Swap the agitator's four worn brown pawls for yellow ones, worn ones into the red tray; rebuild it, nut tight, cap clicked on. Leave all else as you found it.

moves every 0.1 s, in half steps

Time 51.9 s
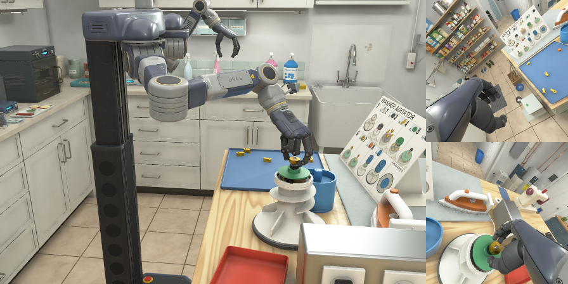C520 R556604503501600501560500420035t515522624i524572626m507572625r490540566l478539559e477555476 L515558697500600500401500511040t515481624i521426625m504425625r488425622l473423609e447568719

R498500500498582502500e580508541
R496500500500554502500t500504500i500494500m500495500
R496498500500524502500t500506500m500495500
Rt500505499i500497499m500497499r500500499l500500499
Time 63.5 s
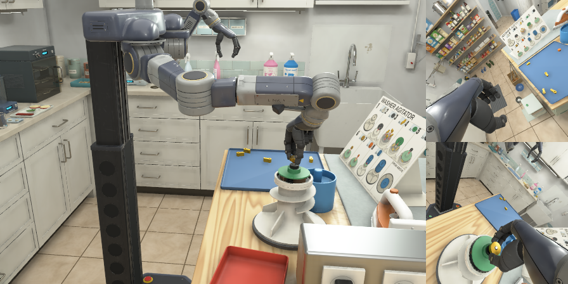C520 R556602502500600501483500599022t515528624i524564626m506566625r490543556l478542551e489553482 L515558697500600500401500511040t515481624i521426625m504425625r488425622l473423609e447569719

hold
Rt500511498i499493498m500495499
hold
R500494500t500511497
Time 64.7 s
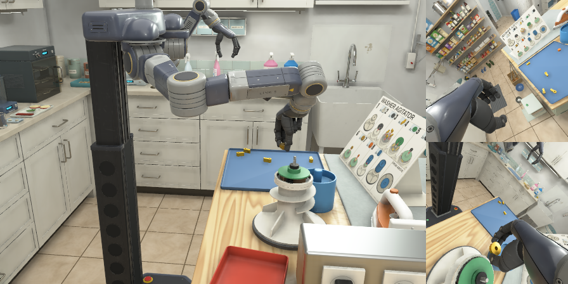C520 R550600519500600499483501599022t514527624i524564626m506566625r490543556l478542551e484554480 L515558697500600500401500511040t515481624i521426625m504425625r488425622l473423609e447569719

R462576596e488552504
R462576598e494550510
R462576596e499548514
R462576596e503548518
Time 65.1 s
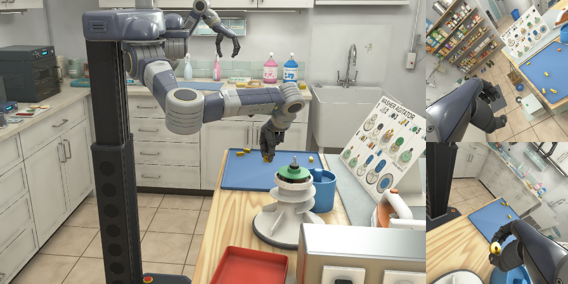C520 R542617540500600499483501599022t515528624i524564626m506565625r490543556l478542551e482565481 L515558697500600500401500511040t515481624i521426625m504425625r488425622l473423609e447568719

R462576596e505548522
R462576596e511546528
R462576594e515544531
R464574592e517544535
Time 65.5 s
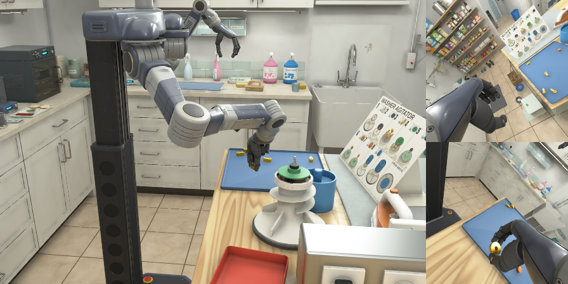C520 R534635562500600500483500599022t515528624i524564626m506565625r490543556l478542551e485575487 L515558697500600500401500511040t515481624i521426625m504425625r488425622l473423609e447569719

R467570583e516542537
R473564567e513536533
R481554537
R491544512t501512497i499493498m500495498
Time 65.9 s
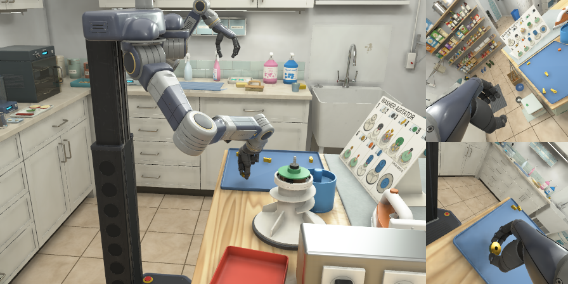C520 R529649577500600500483500599022t515528624i524564626m506565625r490543556l478542551e488583494 L515559697500600500401500511040t515481624i521426625m504425625r488425622l473423609e447569719

R498532500t500503499i500498499m500499499
R498520498t500499500i500501500m500501500
R498508498t500498500i500502500m500502500
Rt500497500i499503500m500503500
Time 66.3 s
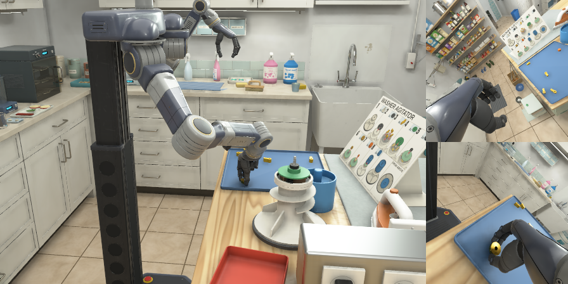C520 R529655577500600500483500599026t515526624i524566626m506567625r490543556l478542551e487586496 L515558697500600500401500511040t515481624i521426625m504425625r488425622l473423609e447569719

Rt500496500i500505500m500505500
Rt500495500i500507500m500505500r500499502l500499501
Rt500497500r500498506l501498505
Rr500498505l501498507
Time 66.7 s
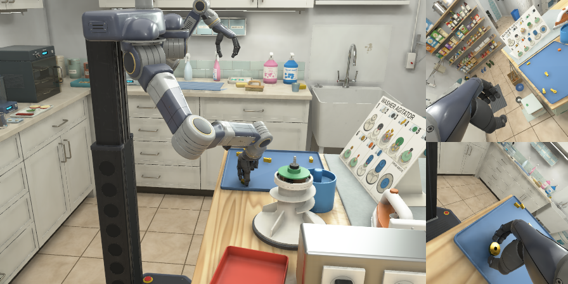C520 R529654577500600500483500599036t515521624i524572626m506572625r490542558l478541552e487586496 L515558697500600500401500511040t515481624i521426625m504425625r488425622l473423609e447569719

R498500496l501498505
Rr500498503l500500503
Rr500498503l500500502
Rr500499503l500500502
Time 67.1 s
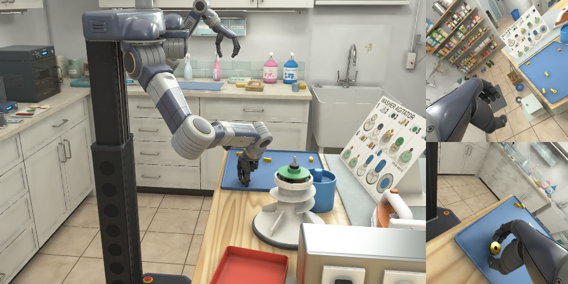C520 R529654577500600500483500599037t514521624i524573626m506573625r491539563l479540558e487586496 L515558697500600500401500511040t515481624i521426625m504425625r488425622l473423609e447569719

hold
Rr500501501
R500486498r500501501
R498466498
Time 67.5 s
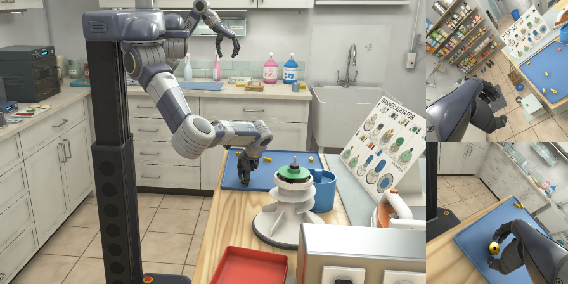C520 R529652577500600500484500599037t514521624i524573626m506573625r491540565l479539559e487586495 L515558697500600500401500511040t515481624i521426625m504425625r488425622l473423609e447569719

R498434498r500501501e511468484
R498402498e515454477
R498390500e517450479
R496398500e517452483
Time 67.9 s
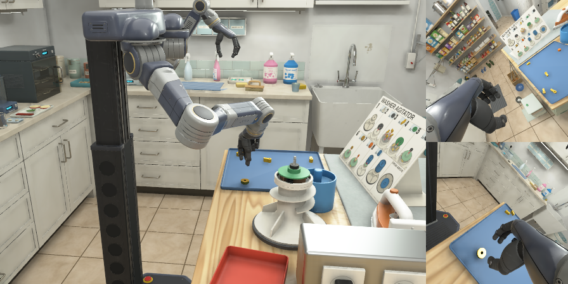C520 R529632577501600500484500599037t514521624i524573626m506573625r491540566l479539559e489577491 L515558697500600500401500511040t515481624i521426625m504425625r488425622l473423609e447569719

R496418500
R498444498
R498470498
hold
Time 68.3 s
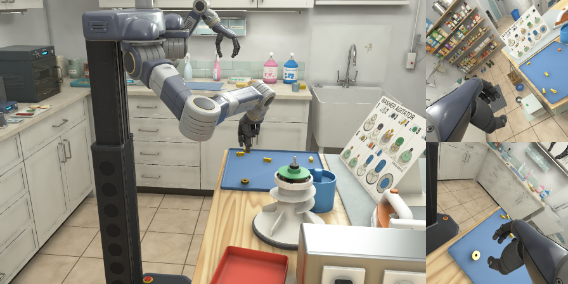C520 R529621577500600500483500599037t514521624i524573626m506573625r491541566l479539559e491571489 L515558697500600500401500511040t515481624i521426625m504425625r488425622l473423609e447569719

hold
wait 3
Rt501496501i499505501m500495497
Rt500486502i496516502m499480485
Rt500475501i495526500m499474469
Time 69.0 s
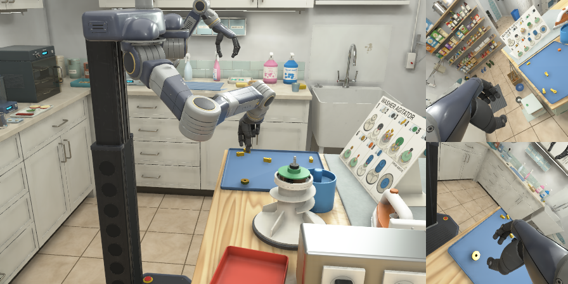C520 R529621577500600500483500599041t515516625i523579627m506566621r491541566l479539559e491571489 L515558697500600500401500511040t515481624i521426625m504425625r488425622l473423609e447569719

Rt500472498i494526497m500477456
Ri494517496m501489468
hold
Rt500496499m501499494
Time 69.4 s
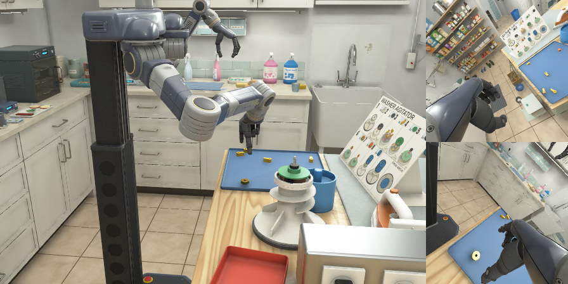C520 R529621577500600500483500599069t515489623i516605624m506543579r491541566l479539559e491571489 L515558697500600500401500511040t515481624i521426625m504425625r488425622l473423609e447569719

Rm500500496
R498494498
R498478498
R500462494t500505501i500495501
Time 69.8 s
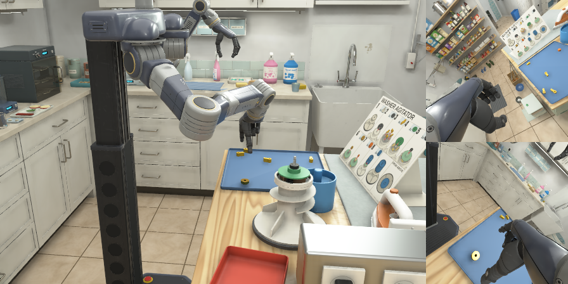C520 R529619576500600500483500599071t515488623i515605624m506543575r491541566l479539559e491570489 L515558697500600500401500511040t515481624i521426625m504425625r488425622l473423609e447569719

R507456476t500512501i500488501
R516456451t500514501i500488501e487476481
R527460421t500513500i500491499e477476475
R536466396t500512500i500491499e471478473
